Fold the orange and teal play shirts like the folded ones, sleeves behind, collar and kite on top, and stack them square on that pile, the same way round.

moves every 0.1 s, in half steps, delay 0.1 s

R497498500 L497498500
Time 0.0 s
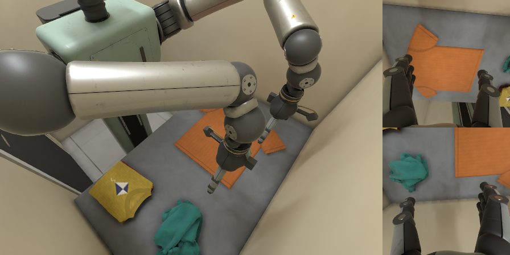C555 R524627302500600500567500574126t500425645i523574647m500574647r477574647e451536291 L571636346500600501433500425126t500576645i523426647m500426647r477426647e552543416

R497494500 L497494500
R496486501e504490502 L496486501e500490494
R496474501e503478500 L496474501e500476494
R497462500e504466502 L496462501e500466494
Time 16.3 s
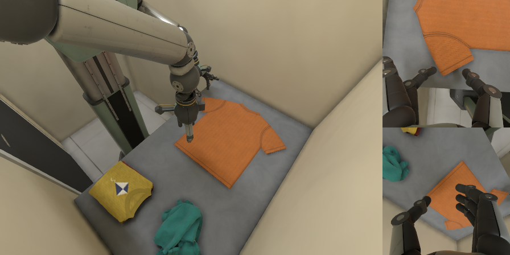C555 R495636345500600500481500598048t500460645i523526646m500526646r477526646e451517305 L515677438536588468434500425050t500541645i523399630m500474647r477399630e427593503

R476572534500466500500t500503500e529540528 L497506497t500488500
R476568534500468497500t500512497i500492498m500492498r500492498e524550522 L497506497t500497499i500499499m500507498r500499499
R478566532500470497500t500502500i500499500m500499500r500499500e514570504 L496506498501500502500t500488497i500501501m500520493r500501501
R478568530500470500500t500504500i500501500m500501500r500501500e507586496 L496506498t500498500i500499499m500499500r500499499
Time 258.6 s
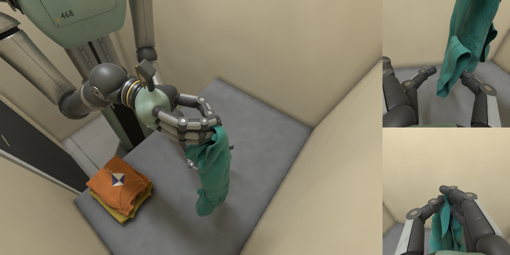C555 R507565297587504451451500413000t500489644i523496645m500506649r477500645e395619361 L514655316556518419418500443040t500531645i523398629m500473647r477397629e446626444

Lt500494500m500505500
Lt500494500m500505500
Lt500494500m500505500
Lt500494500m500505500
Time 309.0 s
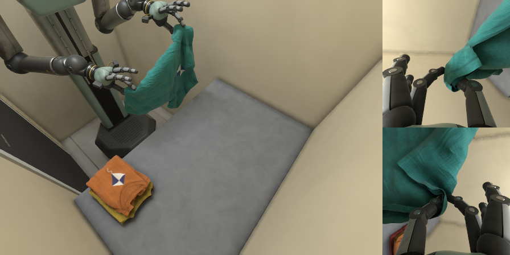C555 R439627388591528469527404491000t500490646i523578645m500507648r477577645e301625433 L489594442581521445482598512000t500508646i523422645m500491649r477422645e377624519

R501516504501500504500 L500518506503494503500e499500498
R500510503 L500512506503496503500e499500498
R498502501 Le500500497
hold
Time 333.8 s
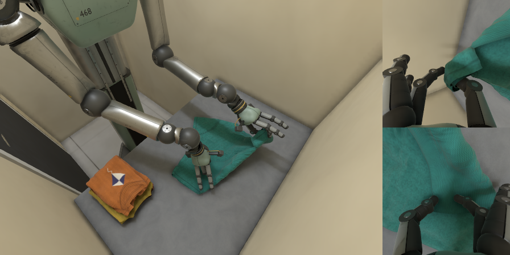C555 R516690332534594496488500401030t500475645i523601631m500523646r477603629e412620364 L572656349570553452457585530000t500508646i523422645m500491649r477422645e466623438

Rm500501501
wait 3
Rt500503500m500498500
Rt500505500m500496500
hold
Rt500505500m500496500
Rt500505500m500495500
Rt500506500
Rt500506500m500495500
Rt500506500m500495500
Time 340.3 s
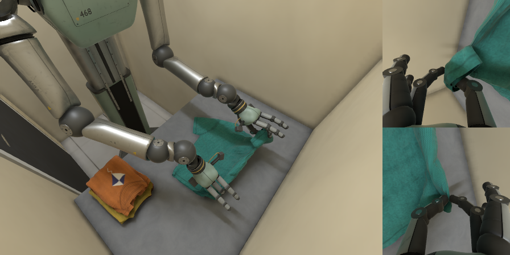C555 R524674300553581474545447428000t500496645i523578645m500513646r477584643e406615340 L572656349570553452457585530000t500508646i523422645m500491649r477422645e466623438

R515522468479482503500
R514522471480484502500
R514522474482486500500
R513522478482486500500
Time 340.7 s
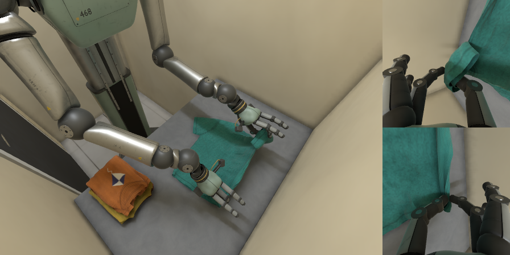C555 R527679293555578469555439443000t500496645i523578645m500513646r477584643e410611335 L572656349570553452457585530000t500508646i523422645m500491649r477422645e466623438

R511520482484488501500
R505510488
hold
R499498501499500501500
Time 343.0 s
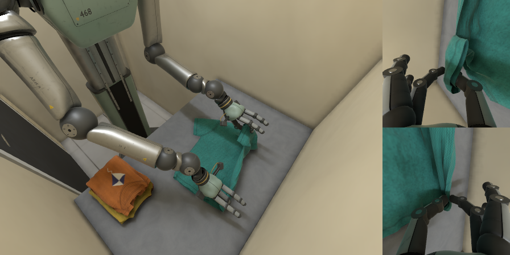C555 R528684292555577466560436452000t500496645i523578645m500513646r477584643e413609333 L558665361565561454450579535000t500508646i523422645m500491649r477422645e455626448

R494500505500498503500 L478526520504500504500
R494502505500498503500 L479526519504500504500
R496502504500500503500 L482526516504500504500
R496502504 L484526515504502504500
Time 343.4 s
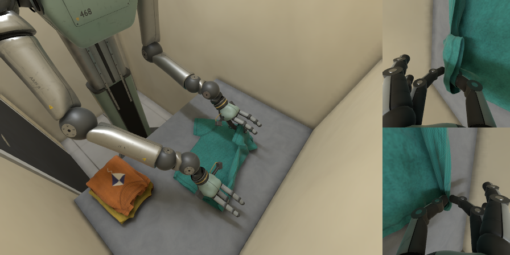C555 R527685293553578467562437453000t500496645i523578645m500513646r477584643e413609333 L554671365562564455448577537000t500508646i523422645m500491649r477422645e452626451

R496500504500500503500 L484526515
R494500503 L485524513501500504500
R496498501 L487520509501500504500
L491510505
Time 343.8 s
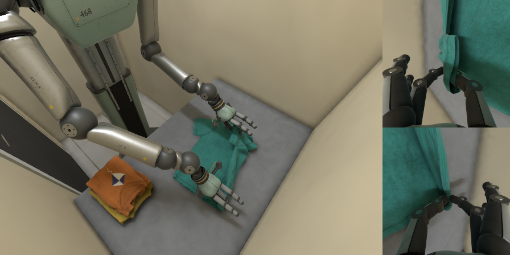C555 R526686294552579467563438453000t500496645i523578645m500513646r477584643e413609333 L550677368560567456446574539000t500508646i523422645m500491649r477422645e450626453

hold
L500498503
hold
hold
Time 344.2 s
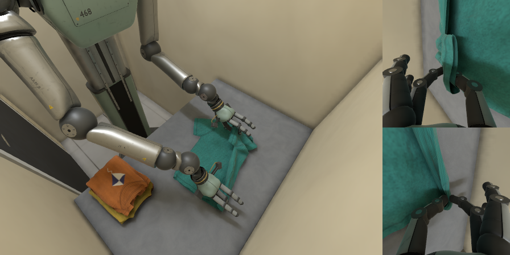C555 R526686294552579467563438453000t500496645i523578645m500513646r477584643e413609333 L550678368560567456445574539000t500508646i523422645m500491649r477422645e450626454

L499498501
hold
R497498503 L499500501
R496500504499500501500 L499506501501500501500
R494502505 L499512501
R494502508 L500516500501500501500
R491502508 L499518499503500503500
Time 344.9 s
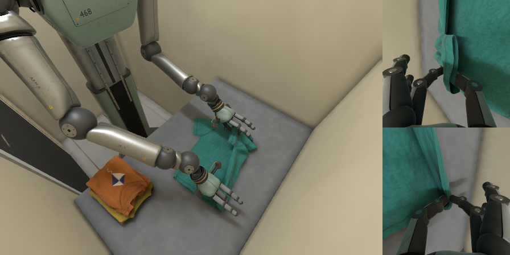C555 R525686294552579467563439453000t500496645i523578645m500513646r477584643e412609334 L550680368559568457445573540000t500508646i523422645m500491649r477422645e450626453

R491502508 L497516500503500503500
R493502507 L497514500503500503500
R494502505 L500512500
R496500504 L500510500501500501500
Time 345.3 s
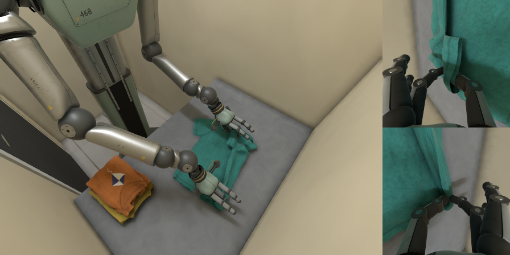C555 R524687296552579467563439453000t500496645i523578645m500513646r477584643e411610334 L550684368558570458443571541000t500508646i523422645m500491649r477422645e451626452

hold
hold
hold
hold
R491494505t500510495i500502499m500484493r500508495 L493496504t500484492i500499499m500526486r500498499
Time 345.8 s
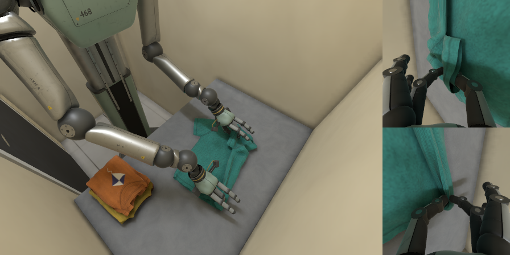C555 R524687296552579467563439453000t500496645i523578645m500513646r477584643e410611334 L550685368557571459443571542000t500508646i523422645m500491649r477422645e452626452

R485490511t500498498i500511494m500494497r500507495 L488492505t500496496i500489494m500511493r500489495
R481490512t500484500i500514492m500507500r500513491 L485490508500498500500t500512498i500483490m500492497r500482490
R479490513t500478500i500517489m500512501r500514489 L485490511t500518499i500478486m500484498r500484490
R479490513t500479501i500515489m500514502 L484492512500500500500t500520500m500481499r500488491
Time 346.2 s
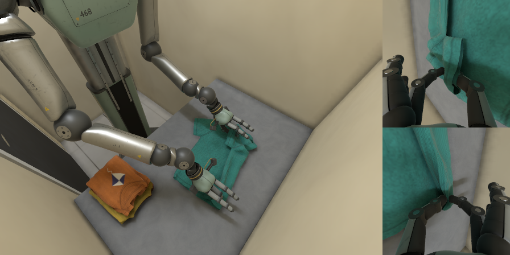C555 R521686298552579467563439453007t500489644i523588640m500514645r477594637e407612334 L548684369558571459442571541004t500512644i523410639m500490646r477410639e450626453

R479492516501500501500t500487500i500512491m500509501r500505495 L482494513t500512500i500491493m500487500r500490492
R478492517t500495500i500507495m500504500r500503497 L481494515501500501500m500495500
R473494518503500503500i500504497m500501500 L481494515t500501500
R473494518i500501499r500504496 L479492516i500499499
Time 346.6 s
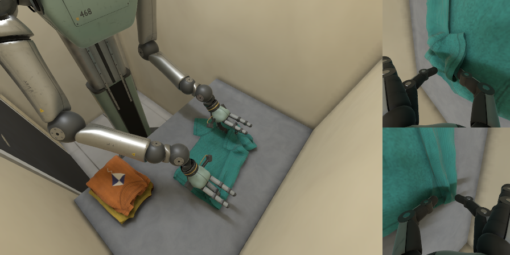C555 R516685301551580467564440453034t500473645i523602629m500525646r477599632e401614334 L544683372557571460442570542035t500527645i523398630m500474646r477398630e447625455

R475492520501500501500 L479492513
R475492520501502501500 L482492513500500503500
R478490517503502503500i500502498 L484490512498498504500
R476490516504504502500 L484486512498496504500
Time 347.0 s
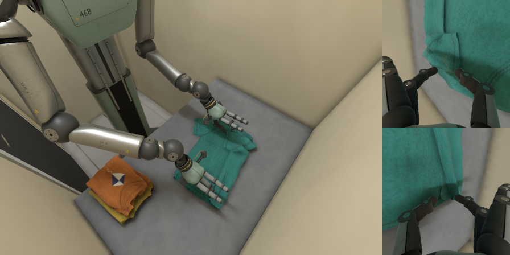C555 R511683305549581468565441451034t500473645i523600631m500525646r477600632e395615335 L540681374556572460441569542034t500527645i523399630m500475646r477397629e443625458

R478486514506506500500 L484486512498496507500e495500510
R475484514506506500500e480504502 L485482511497494508500e502500514
R478480514506506500500i500503497 L484482512498494510500e502500514
R478480514507506502500 L484482509498494510500e498500507
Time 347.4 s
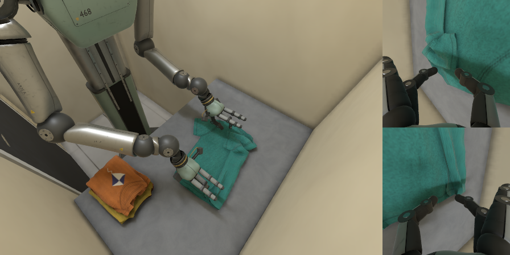C555 R506680308548582469563444446034t500473645i523601631m500525646r477600632e390617335 L537678377554574460436567538034t500527645i523399630m500475646r477397629e441625460

R478478514507506502500 L487480509498494507500e493498501
R479476513506506500500 L487478509498494507500
R480474510506506500500 L487478509497494508500
R480474510504506502500 L488476508497494508500e499500501
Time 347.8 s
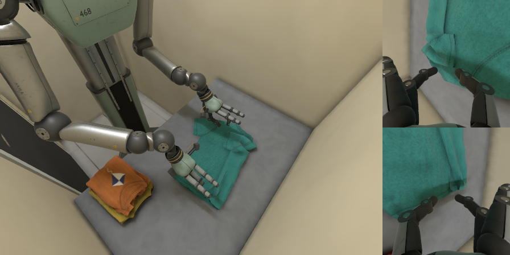C555 R501676310546584471561447441034t500473645i523601631m500525646r477600632e386618338 L534674378551577462430563534034t500527645i523399630m500475646r477397629e440624461

R482474510504506502500 L490478507498496507500e508502509
R484474509506506500500 L491478505498496507500e512504511
R485474508506504500500 L491478505498496507500e512504511
R487474506504504502500 L491478505498496507500
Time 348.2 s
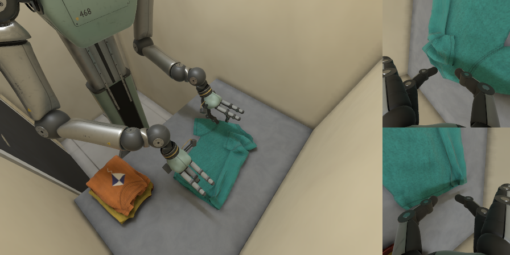C555 R497670312544585473558450436034t500473645i523600631m500525646r477600632e383620341 L532669379548579462426560530034t500527645i523399630m500475646r477397629e440624463

R488476505504504502500 L493478504498496504500
R490476507504504499500 L493480504498496504500
R488480505503504500500 L496482504498496504500
R494486503 L497488503
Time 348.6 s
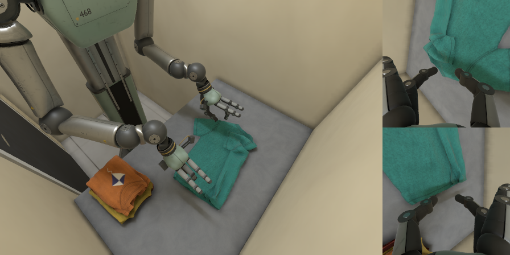C555 R495665313543586474556452433034t500473645i523600631m500525646r477600632e383622346 L530665380546580462423557527034t500527645i523399630m500475646r477397629e441625464

hold
hold
hold
hold
Le526504520
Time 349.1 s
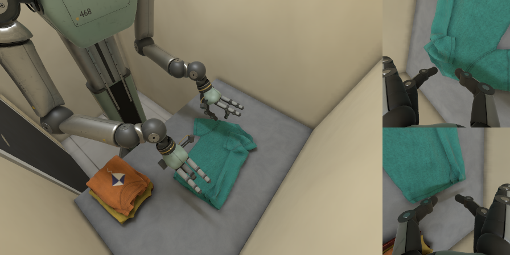C555 R495665313543587474556452433034t500473645i523600631m500525646r477600632e383622347 L530664380546581463422557527034t500527645i523399630m500475646r477397629e441625463

Le549506540
Le557504546
Le557502543
Le557498540
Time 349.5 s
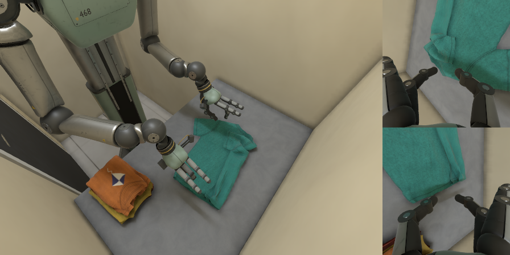C555 R495664313543587474556452433034t500473645i523600631m500525646r477600632e383622347 L530664380546581463422557527034t500527645i523399630m500475646r477397629e449625471

Le555496537
Le553494533
L499498499t500502500m500499500e552492528
L512498495497496505500e524498500
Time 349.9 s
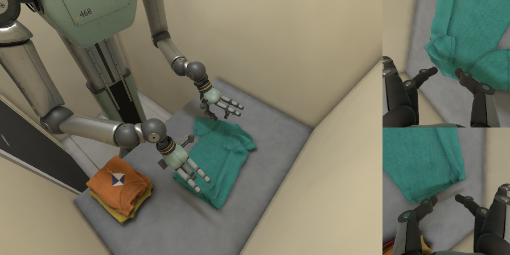C555 R495665313543587474556452433034t500473645i523600631m500525646r477600632e383622347 L530665380546581463422557527034t500527645i523399630m500475646r477397629e462625479

L532498490495490512500e485508460
L546498486493486517500e471514429
L553498482493484519500e472512409
R497498500 L556500482492482521500e480508397
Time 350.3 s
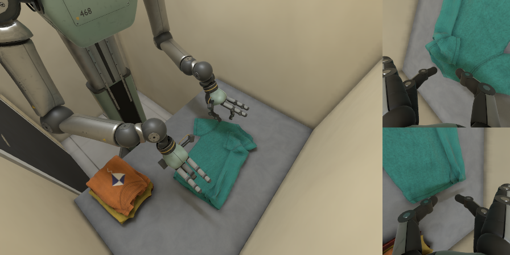C555 R495664313543587474556452433034t500473645i523600631m500525646r477600632e383622347 L536665378542583463416551520037t500528645i523399630m500474646r477397629e462626474

L558502481490480522500
L559504479490478525500
L557504476490478525500
L555504475490478525500
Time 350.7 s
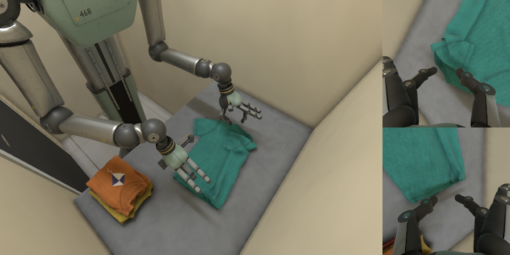C555 R495664313543587474556452433034t500473645i523600631m500525646r477600632e383622347 L549666373533587463407537504037t500528645i523399630m500474646r477397629e460626450

L551506473492478524500e549480432
L547512471493476522500e558480448
L545520476495474521500e559480458
L540530475497476521500
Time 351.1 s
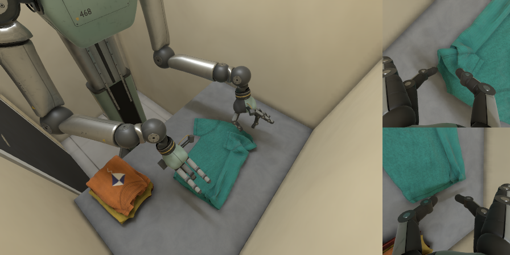C555 R495664313543587474556452433034t500473645i523600631m500525646r477600632e383622347 L560668367523590462403518486037t500528645i523399630m500474646r477397629e469622434

L535538476499478520500
L531540480499480517500
L525536483499482514500
L515524489500488508500
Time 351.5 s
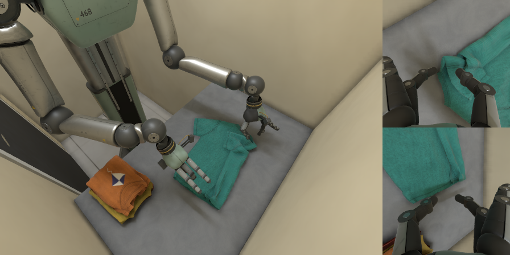C555 R495664313543587474556452433034t500473645i523600631m500525646r477600632e383622347 L568676362515592464405503469037t500528645i523399630m500474646r477397629e481617426

L504508496500496503500
hold
hold
L497508500
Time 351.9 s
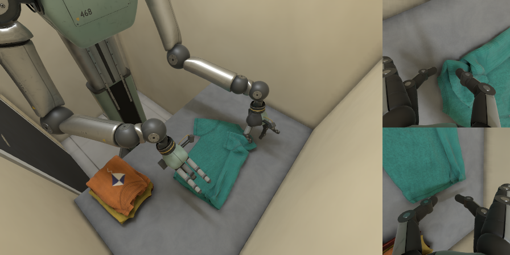C555 R495664313543587474556452433034t500473645i523600631m500525646r477600632e383622347 L570680360513593465407499464037t500528645i523399630m500474646r477397629e485614424

L497520497
L499526499500500497500
L500528497
L497528497
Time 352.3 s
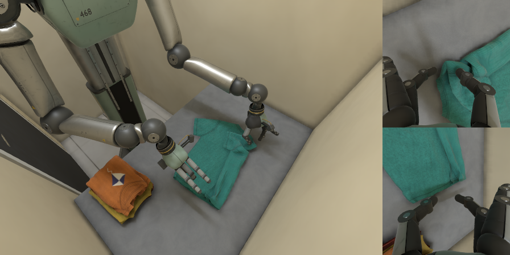C555 R495664313543587474556452433034t500473645i523600631m500525646r477600632e383622347 L570683359514593465407500464037t500528645i523399630m500474646r477397629e485614424

L499520499
L499512501
L499502501
hold
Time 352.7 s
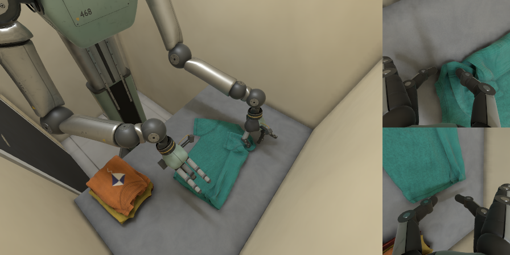C555 R495664313543587474556452433034t500473645i523600631m500525646r477600632e383622347 L570689359514593465407500464037t500528645i523399630m500474646r477397629e486614424

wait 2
L499500501
L499504501
L499506501
L499506501
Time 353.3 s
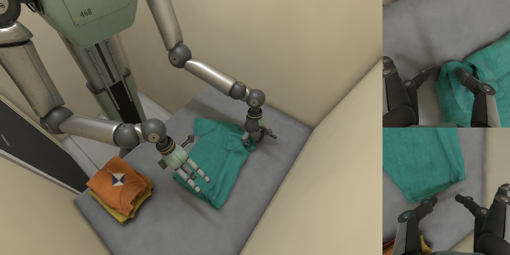C555 R495664313543587474556452433034t500473645i523600631m500525646r477600632e383622347 L570689359514593465407500464037t500528645i523399630m500474646r477397629e486614424

L499504501
L499504501
L499504501
L499504501
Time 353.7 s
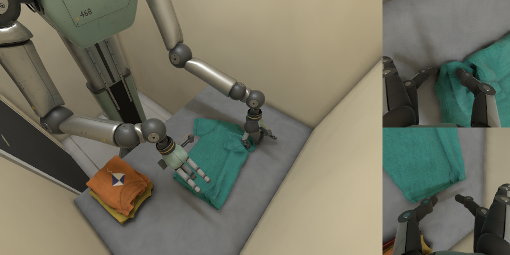C555 R495664313543587474556452433034t500473645i523600631m500525646r477600632e383622347 L570690359514593465407500464037t500528645i523399630m500474646r477397629e487613424

L499504501
L499504501
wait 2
Lt500497500m500503500
Lt500496500m500504500
hold
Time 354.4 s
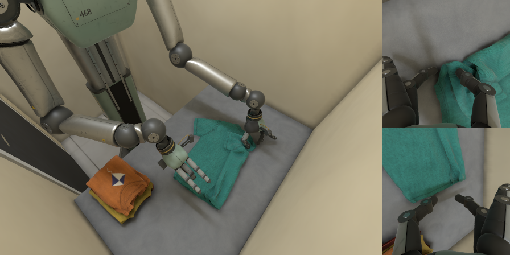C555 R494664313543587474556452433034t500473645i523600631m500525646r477600632e383622347 L570691359514593465407500464036t500528645i523399630m500475646r477397629e487613424

Lt500496500m500504500
Lt500496500m500504500
Lt500496500m500504500
Lt500496500m500504500
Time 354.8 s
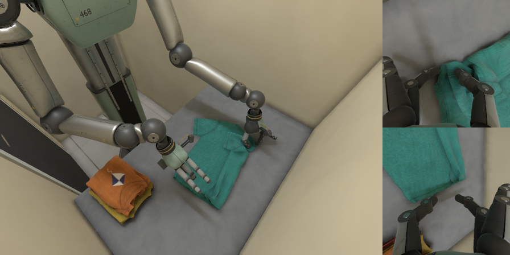C555 R494664313543587474556452433034t500473645i523600631m500525646r477600632e383622347 L570691358514593465407500464028t500525645i523399630m500479646r477397629e487613423

L497504503t500496500m500504500
Lt500496500m500504500
Lt500496500m500504500
L500506503t500496500m500504500
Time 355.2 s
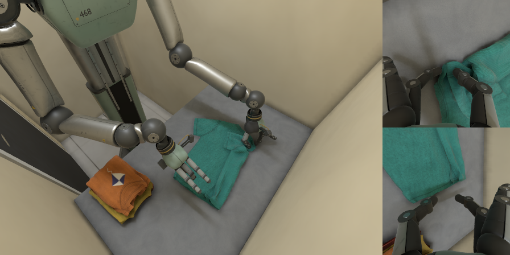C555 R494664313543587474556452433034t500473645i523600631m500525646r477600632e383622347 L570691358514593465407500464021t500522645i523399630m500484646r477397629e487613423

Lt500496500m500504500
Lt500496500m500504500
Lt500496500m500504500
L497506503t500496500m500504500
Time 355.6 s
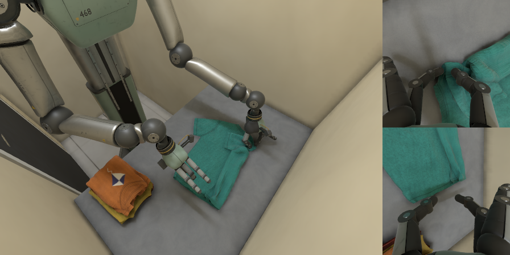C555 R495664313543587474556452433034t500473645i523600631m500525646r477600632e383622347 L570691358514593465407500464013t500519645i523399630m500488646r477397629e488613423

Lt500496500m500504500
Lt500496500m500504500
Lt500496500m500505500
Lt500496500m500505500
Lt500501500m500506500
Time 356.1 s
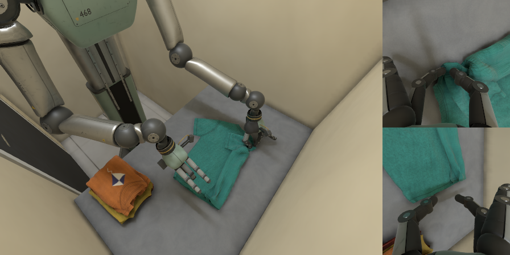C555 R494664313543587474556452433034t500473645i523600631m500525646r477600632e383622347 L570691358514593465407500464005t500515645i523399630m500493647r477397629e488613423

Lt500501500m500507499
L498506504t500498499m500505497
Lt500492498i500501500m500512494r500502502
Lt500487495i500504503m500517490r500506505
Lt500486495i500507505m500518490r500506505
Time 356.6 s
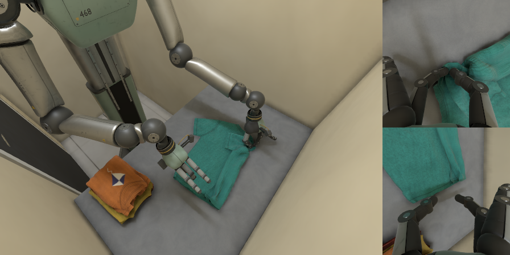C555 R495664313543587474556452433034t500473645i523600631m500525646r477600632e383622347 L570691358514593465407500464000t500515645i523400632m500499645r477398630e488613423

Li500506505r500506505
Li500504503r500506505
L498506504r500506505
Li500502501r500507505
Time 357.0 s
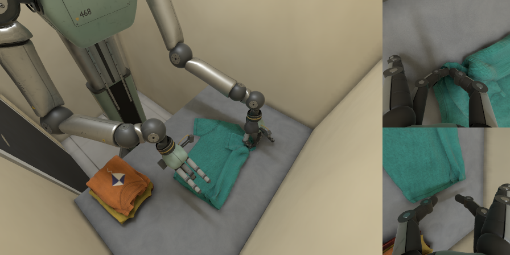C555 R494664313543587474556452433034t500473645i523600631m500525646r477600632e383622347 L570691358514593465407500464000t500514644i523409639m500499645r477405636e488613423

hold
hold
Li500503502r500503502
Li500504503
hold
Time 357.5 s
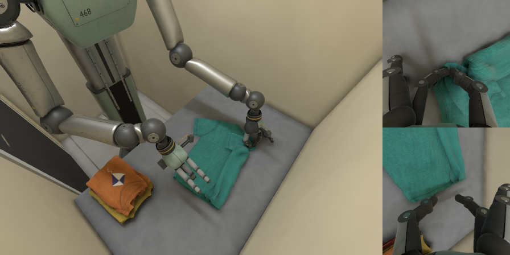C555 R494664313543587474556452433034t500473645i523600631m500525646r477600632e383622347 L570691358514592465407500464000t500514644i523412640m500499645r477411640e488613423

Li500501500
Li500497498
Li500497498
hold
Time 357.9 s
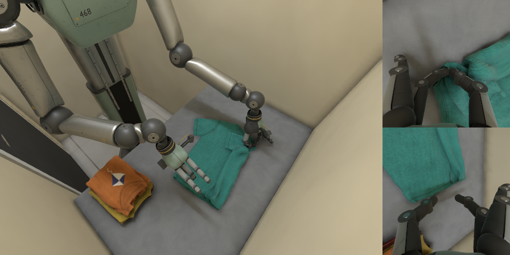C555 R494664313543587474556452433034t500473645i523600631m500525646r477600632e383622347 L570691358514592465407500464000t500514644i523416643m500499645r477413641e488613423

hold
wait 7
L501498510501496499500
L504492513503494500500
L505490514501492501500
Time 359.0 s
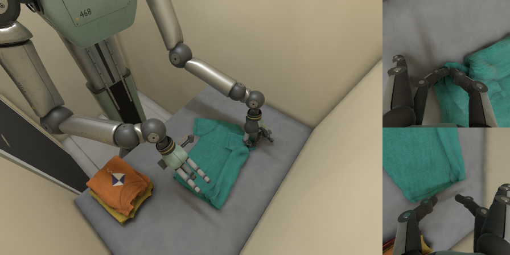C555 R495665313543587474556452433034t500473645i523600631m500525646r477600632e383622347 L571691359515593465407500462000t500514644i523414642m500499645r477413641e487613424

L508490515500490500500m500516491
L506494516500488500500
L506496516500488500500
L508496517500490500500
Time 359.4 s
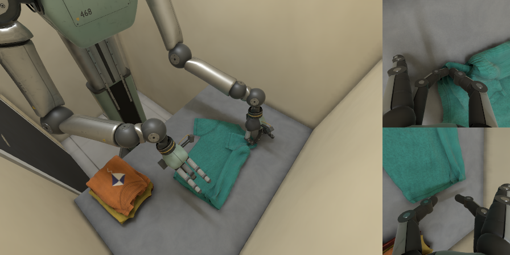C555 R495664313543587474556452433034t500473645i523600631m500525646r477600632e383622347 L572690362516593467411500455000t500514644i523414642m500499645r477413641e486614424

L509496516500490500500
L509498516500490500500
L506500513500492500500
L502498509
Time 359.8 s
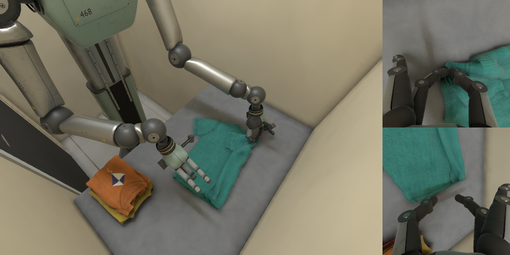C555 R495664313543587474556452433034t500473645i523600631m500525646r477600632e383622347 L575689365519593468414500449000t500514644i523414642m500499645r477413641e486614425

hold
L499498501
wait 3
L501498504499496499500
L505498506499490499500
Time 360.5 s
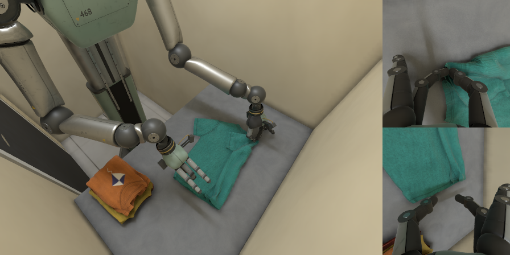C555 R495664313543587474556452433034t500473645i523600631m500525646r477600632e383622347 L575689366519593468414500448000t500514644i523414642m500499645r477413641e486614425

L507496507500488500500
L507494507501488499500
L508496509501488499500
L507498510499486499500
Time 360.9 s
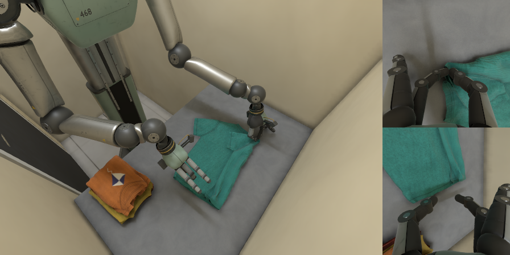C555 R495664313543587474556452433034t500473645i523600631m500525646r477600632e383622347 L577689367522593470419501442000t500514644i523414642m500499645r477413641e486615425

L508496509499488499500
L504496507500490500500
L504496504
hold
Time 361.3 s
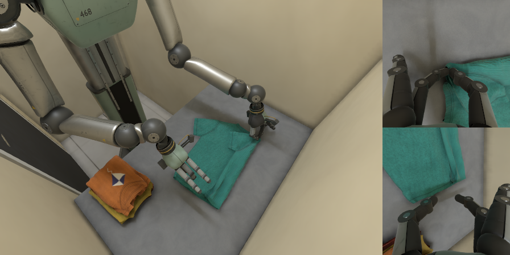C555 R495664313543587474556452433034t500473645i523600631m500525646r477600632e383622347 L578689369525593472424501435000t500514644i523414642m500499645r477413641e486615425

hold
hold
L500492506i500497498m500515491r500499499
L501484507497500500500t500494497i500496497m500507495r500496497
L500476508t500505499i500489492m500490500r500492494
